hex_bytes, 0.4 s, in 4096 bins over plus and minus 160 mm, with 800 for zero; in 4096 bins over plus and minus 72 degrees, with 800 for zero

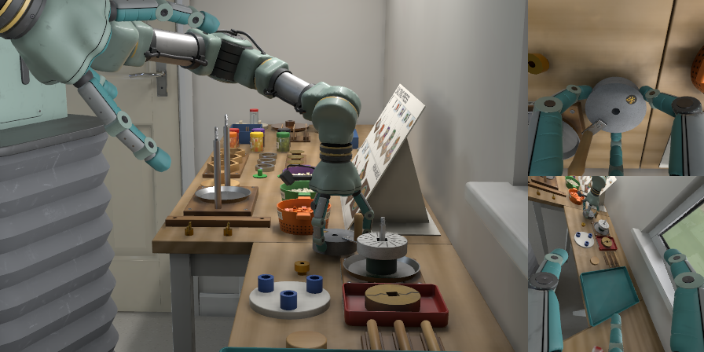R -107 78 720, 61 51 60, 73 -8 -68, 142, tips 0 -82 147, 71 41 147, -71 41 147. L 128 425 1321, -1 100 0, -45 0 89, 76, tips 0 45 146, 40 -23 146, -42 -24 147. Base. Camera 1277, 0 22 97, 100 1 0

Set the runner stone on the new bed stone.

7FF7FD7FA80080080000080080080080080080080080080081050C4B88007FE74D90F8008008007FF7F480C800800800800800800
